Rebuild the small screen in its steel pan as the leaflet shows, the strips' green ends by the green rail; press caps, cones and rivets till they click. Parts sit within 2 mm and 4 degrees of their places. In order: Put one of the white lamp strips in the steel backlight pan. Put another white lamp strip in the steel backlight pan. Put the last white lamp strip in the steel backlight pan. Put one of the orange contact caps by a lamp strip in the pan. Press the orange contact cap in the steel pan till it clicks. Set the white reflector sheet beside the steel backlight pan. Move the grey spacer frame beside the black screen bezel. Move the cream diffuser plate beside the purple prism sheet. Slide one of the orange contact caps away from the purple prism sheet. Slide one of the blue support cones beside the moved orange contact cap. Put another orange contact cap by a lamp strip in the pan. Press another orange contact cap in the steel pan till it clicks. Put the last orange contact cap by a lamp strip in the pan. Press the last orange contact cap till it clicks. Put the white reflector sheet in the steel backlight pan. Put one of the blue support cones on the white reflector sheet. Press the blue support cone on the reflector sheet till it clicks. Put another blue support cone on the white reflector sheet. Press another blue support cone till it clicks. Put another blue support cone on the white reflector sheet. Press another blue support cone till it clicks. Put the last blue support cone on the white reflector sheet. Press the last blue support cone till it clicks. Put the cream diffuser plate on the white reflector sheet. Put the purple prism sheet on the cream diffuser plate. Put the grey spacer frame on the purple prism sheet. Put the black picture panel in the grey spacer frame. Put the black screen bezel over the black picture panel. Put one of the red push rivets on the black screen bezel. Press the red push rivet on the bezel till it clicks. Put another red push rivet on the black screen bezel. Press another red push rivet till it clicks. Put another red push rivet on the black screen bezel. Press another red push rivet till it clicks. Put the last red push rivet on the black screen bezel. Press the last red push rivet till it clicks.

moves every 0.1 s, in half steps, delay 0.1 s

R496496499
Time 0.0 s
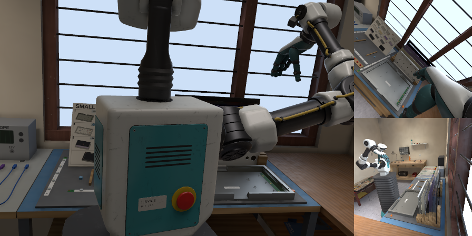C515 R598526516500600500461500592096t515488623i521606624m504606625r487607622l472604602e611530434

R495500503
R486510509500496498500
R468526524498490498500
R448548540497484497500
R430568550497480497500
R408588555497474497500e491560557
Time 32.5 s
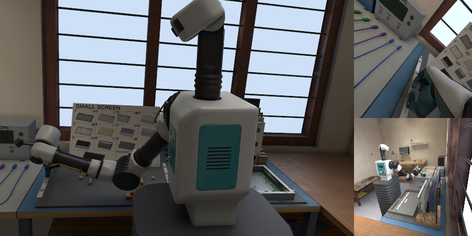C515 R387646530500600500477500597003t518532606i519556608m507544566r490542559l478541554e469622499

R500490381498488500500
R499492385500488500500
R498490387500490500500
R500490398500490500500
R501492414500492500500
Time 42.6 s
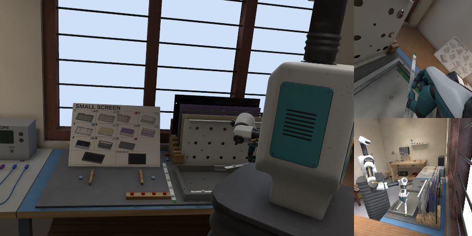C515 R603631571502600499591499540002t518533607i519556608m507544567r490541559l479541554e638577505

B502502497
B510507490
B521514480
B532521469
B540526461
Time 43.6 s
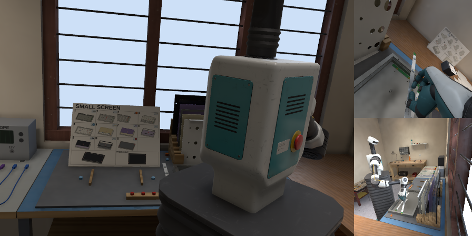C515 R599631566502600499597498522002t518533607i519556608m507544567r490541559l479541554e621577494

B527517473
B516510484
hold
hold
hold
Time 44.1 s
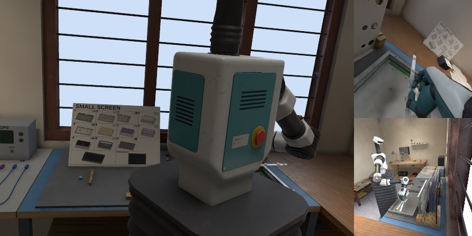C515 R598631564502600499599498514002t518533607i519556608m507544567r490541559l479541554e614577490

hold
hold
hold
hold
hold
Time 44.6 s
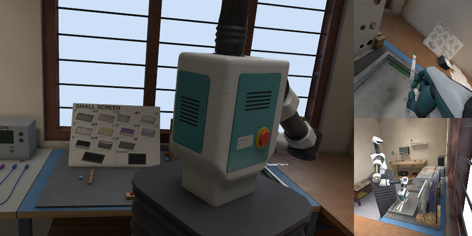C515 R599631564502600499599498514002t518533607i519556608m507544567r490541559l479541554e614577490

hold
hold
R484504507500502498500
R468514515498506498500
R447526525497508497500
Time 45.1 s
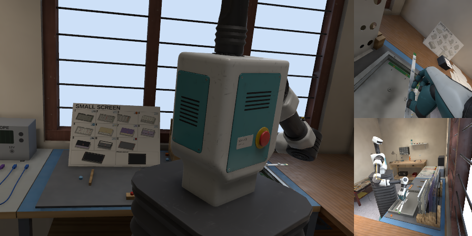C515 R598631564502600499599498514002t518533607i519556608m507544567r490541559l479541554e612579490

R433532532497510495500
R420540540495512493500
R415542543496512491500
R420540540495510493500
R433534532497508493500
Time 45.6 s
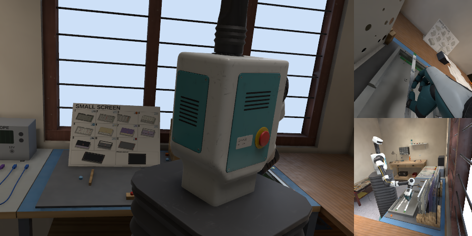C515 R582641573506600495600495505002t518533607i519556608m507544567r490541559l479541554e577595496

R452528522499506496500
R470520514501504496500
R487510505
R496502499502502500500
hold
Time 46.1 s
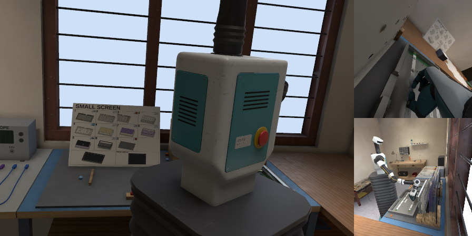C515 R571648579509599492600491500002t518533607i519556608m507544567r490541559l479541554e558591503

hold
hold
R498500498502502500500
R499506496506502501500
R499510496506502501500
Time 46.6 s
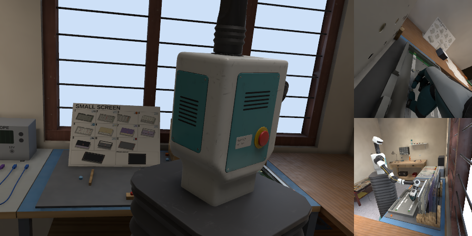C515 R571648578508599494600492499002t518533607i519556608m507544567r490541559l479541554e558591503

R499508494506502501500
R499502496
hold
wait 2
Rt500502499
hold
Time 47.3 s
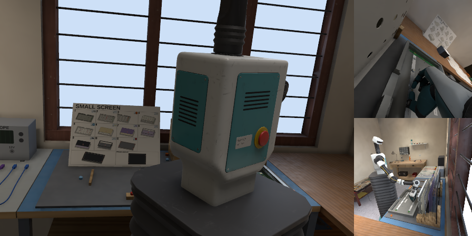C515 R571650578507600497600492497002t518533607i519556608m507544567r490541559l479541554e559593502

hold
R500498498498502502500
R501500496
R501504496498500500500
R501506496
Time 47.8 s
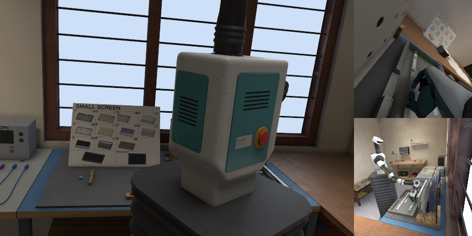C515 R571651578507600496600493497002t518533608i519556608m507544567r490541559l479541554e558592503

R498508498
R498506498
R498504498
hold
hold
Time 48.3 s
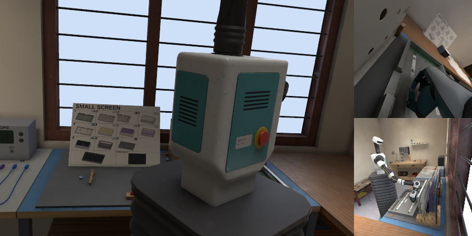C515 R571653578507600495600493497002t518533607i519556608m507544567r490541559l479541554e557592503

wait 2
Rt500501499i500497498
Rt500500499i500499500
R501496496t500498500i500502500
Rt500495501i500505500
Rt500493500i499511500m500500502r500500502l500499501
Rt500497499m500499505r500500503l500498503
Ri499505500m500500505r500500503
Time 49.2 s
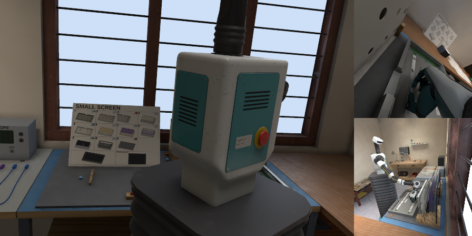C515 R571653578507600495600493497010t518528608i519561608m507544567r490541560l479540554e557592503

Ri499501499m499500505r500500503l501499503
Rl500500502
Rr500500502
R500492498m500500501l500500501
R498482498r500499502l500500501
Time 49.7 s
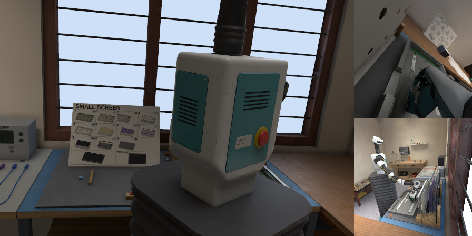C515 R571653578507600495600493497013t518527606i517566608m506544573r490541564l479539558e557592503

R495472497500496500500
R486468497498490500500
R476470497498480500500
R464470498498472500500
R458472497498466498500
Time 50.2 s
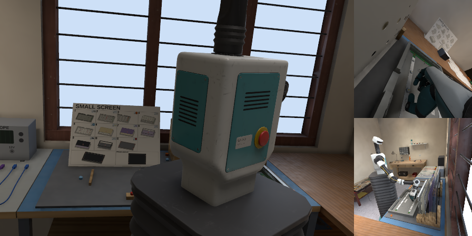C515 R568648578508600495600493504012t518527606i517566608m506544574r490540566l478539559e558593501

R456474496497464497500
R456476496496464499500
R457476499498464500500
R457476499498464500500
R455476498498464498500
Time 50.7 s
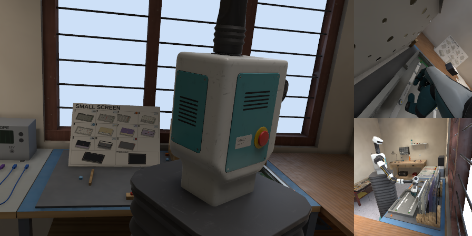C515 R558642578510599495594492534012t518527606i517566608m506544574r490540566l478539559e557597496

R458476497498466498500
R460478497498468500500
R469480499498476500500
R478486499498482500500
R488492497
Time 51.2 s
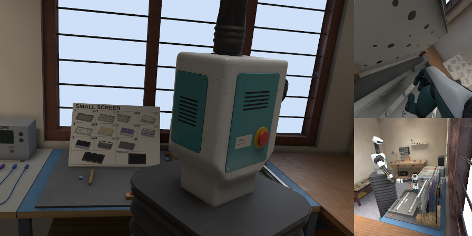C515 R548637578513599496580492559012t518527606i517566608m506544574r490540566l478539559e554600492

R497494497500496500500
hold
hold
hold
B498499502
B493495507
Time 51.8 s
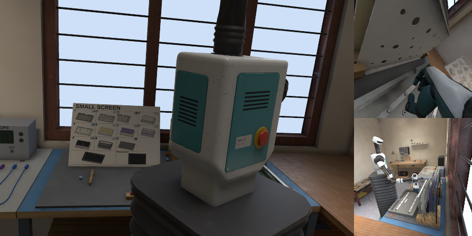C515 R546637578513599496578492562012t518527606i517566608m506544574r490540566l478539559e554600491

B486490514
B478485521
B472480527
R503496495 B467476532
B464473535
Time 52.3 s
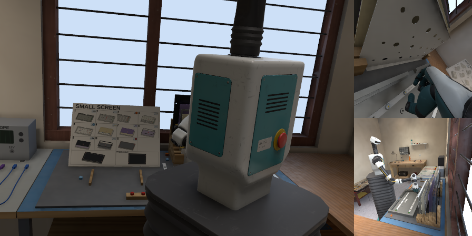C515 R547637576513599497573492568012t518527606i517566608m506544574r490540566l478539559e561600490

B461471538
B461472538
B463473536
B467475533
B471479529
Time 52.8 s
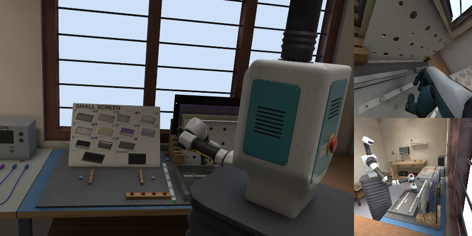C515 R550637572514599499564492577012t518527606i517566608m506544574r490540566l478539559e574600489

B477484523
B484489516
B491494508
hold
hold
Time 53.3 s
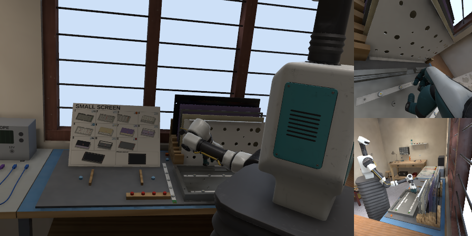C515 R551637570513599500559492581012t518527606i517566608m506544574r490540566l478539559e581600488

hold
hold
hold
hold
hold
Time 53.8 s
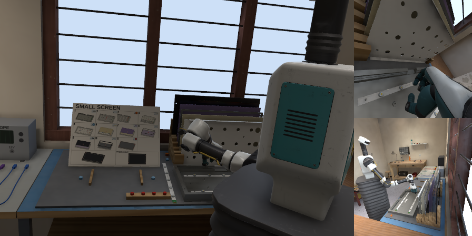C515 R551637571514599500559492581012t518527606i517566608m506544574r490540566l478539559e581600489

hold
hold
R493496496500494500500
R483498494500486500500
R472498490498476498500
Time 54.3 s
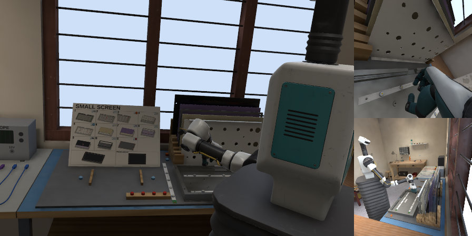C515 R550637570514599500557492582012t518527606i517566608m506544574r490540566l478539559e581600488

R462498487498468498500
R454498484498462498500
R452500483498460500500
R452500485496458499500
R454500486497458497500
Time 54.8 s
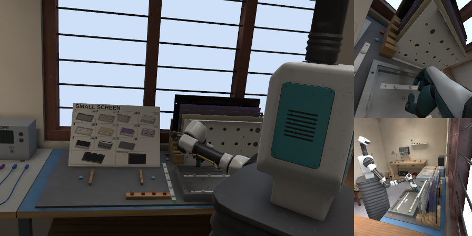C515 R540637568515599503530493595012t518527606i517566608m506544574r490540566l478539559e579602484

R454498486498458498500
R454498486498460500500
R452498485498460500500
R454498486498458500500
R454498484498458498500
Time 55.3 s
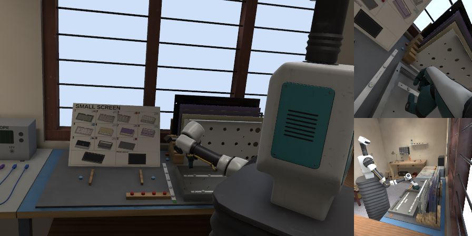C515 R528638565516599506494495600012t518527606i517566608m506544574r490540566l478539559e577603480

R454500484498458498500
R452500485498460500500
R454498486496460499500
R454500486496460499500
R454506486498460500500
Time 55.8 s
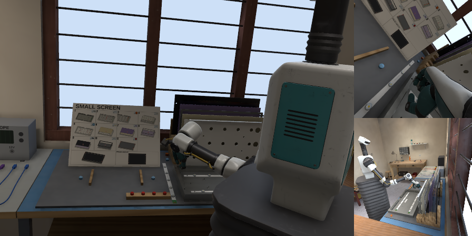C515 R516638562515598509459498591012t518527606i517566608m506544574r490540566l478539559e575603478

R458532487498464500500
R466554488498470500500
R479560491498482500500
R491546494500492500500
R498524498
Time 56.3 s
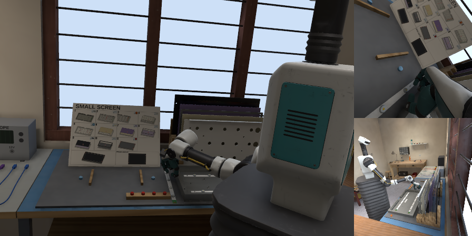C515 R507649559514598510438500578012t518527606i517566608m506544574r490540566l478539559e571602478

hold
hold
R501496496
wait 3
R497504497
R495512495
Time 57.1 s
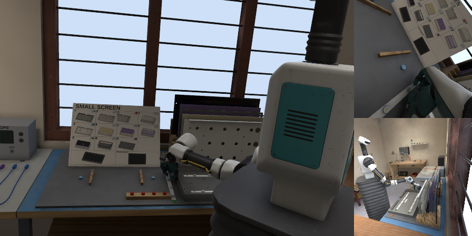C515 R507652559514598511437500578012t518527606i517566608m506544574r490540566l478539559e571602478

R497516495
R501514496
hold
hold
R500498498
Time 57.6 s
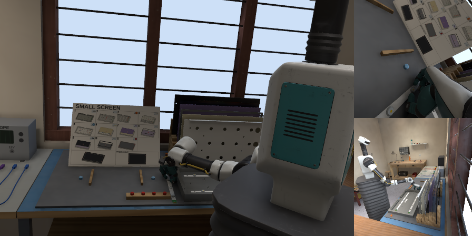C515 R507655559513598511437500578012t518528606i517566607m506544574r490540566l478539559e571602478

Rt500505500i501495500
hold
hold
Ri500496500
Rt500501500i500496500
Rt500502500i500496501
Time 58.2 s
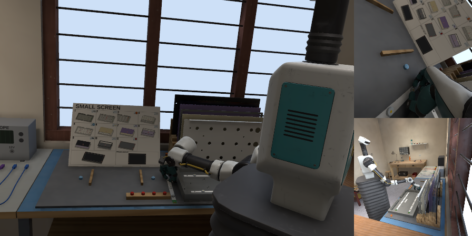C515 R507655559513599511437500578005t518532606i518561607m506544574r490540566l478539559e571602478

Rt500503500i500496501
Rt500499500i500496501
Ri500498500
Rt500502499i500498499m500500499r500500499
Rm500500497r500500497l501501498
Rt500504499i500498499
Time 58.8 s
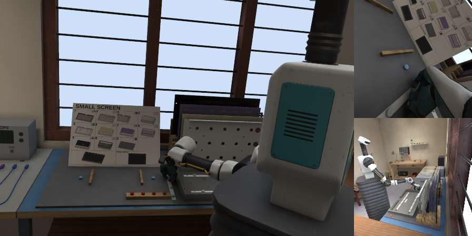C515 R506655559513599511437500578003t517533606i518557608m506544573r490540565l478539559e571602478

Rm500500497r500500497l501501497
Rm500500497r500500497
Rm500500497l500500498
hold
Rm500500498r499501498l500501498
hold
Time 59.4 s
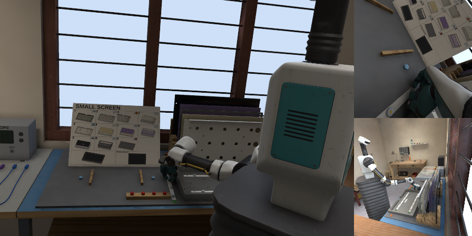C515 R507655559513599511437500578002t517533606i518558608m506544567r490541560l479540554e571602478

R503492497
R503486497
R500478498i501496498
R498474498t500502499i500497499
R500464498l500500501
R505454497500496500500m500500501r500500501
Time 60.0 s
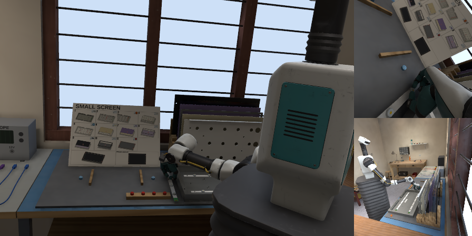C515 R507651559513599511438500578002t517533607i518557608m506544567r490541559l479541554e571602478

R517440498500490500500
R529434498500482500500
R547450500500472500500
R557474500500464500500
R562492499500460500500
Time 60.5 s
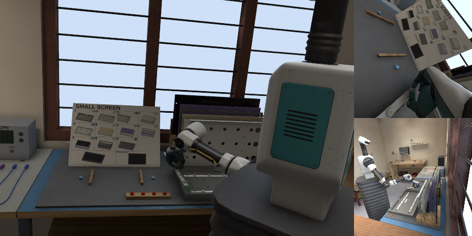C515 R514639559512598513427500568002t517533607i518557608m506544568r490541560l478541555e578603480

R560494499500458500500
R558496498500460500500
R556496498500460500500
R556496498498460500500t501503498i501496498
R555496500498460500500t501504498r500501499
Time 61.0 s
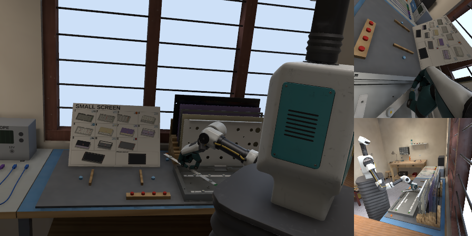C515 R527639560507598517409500541002t517533607i518557608m506544568r490541560l478541555e602603488

R557496502498460500500m500500499l501500499
R555498500500460500500
R555498500500460502500
R555498500500460502500
R555496502498462500500
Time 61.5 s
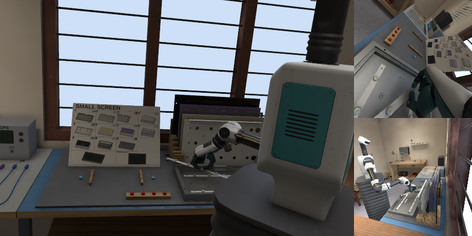C515 R542639560500598518400500504002t518533607i519557608m506544567r490542559l479541554e623592498

R555496502498460500500
R555496502498460500500
R557498500500460500500
R557498500500460500500
R559498501500460500500
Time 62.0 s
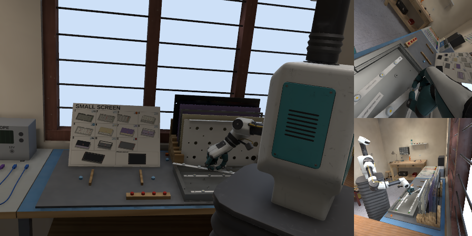C515 R556639561495598517405500469002t518533607i519557608m506544567r490542559l479541554e635576507

R557498500498460500500
R557502500498462500500
R551514501500466500500
R545528502500472500500
R525536497498482500500t499503499i500497499
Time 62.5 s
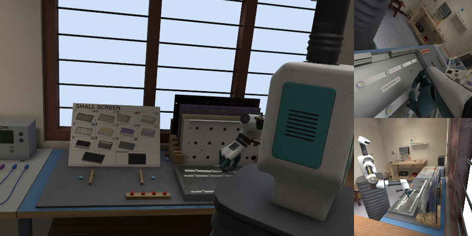C515 R570641562489598515420500440002t518533607i519557608m506544567r490542559l479541554e638567511

R511534496m500500501
R501520496500498498500t500503499r500500501l500499501
Ri501497498
hold
hold
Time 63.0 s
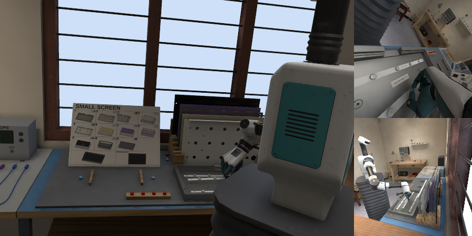C515 R573647562489598513423500436002t517533607i519557608m506544567r490542560l478540555e635573510

hold
R499508496502502500500
R499518496502504502500
R499516494
hold
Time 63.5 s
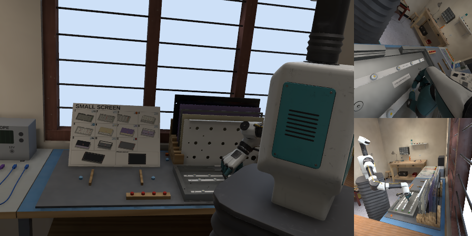C515 R573650561488598514422499437002t517533607i519557608m506544568r490542560l478540555e635574509

R500496498
hold
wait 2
R498496498500502498500
R498496498499504494500
R498496498500504492500
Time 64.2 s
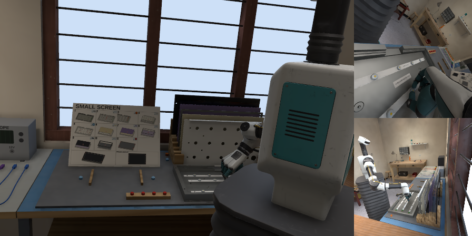C515 R573650561488598514422500438002t517533607i519557608m506544568r490542560l478540555e635575509

R498496498499504494500
R498496498499504494500
R498496498499504494500
hold
R498496498500500498500
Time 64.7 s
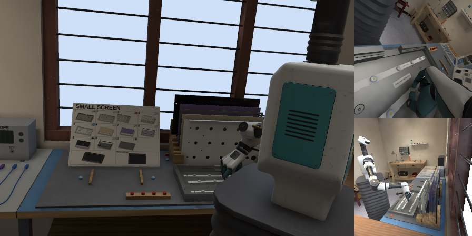C515 R573650561495599514420504440002t517533607i519557608m506544568r490542560l478540555e634575508

hold
hold
hold
R498502498
R499506496498500498500
R499510496
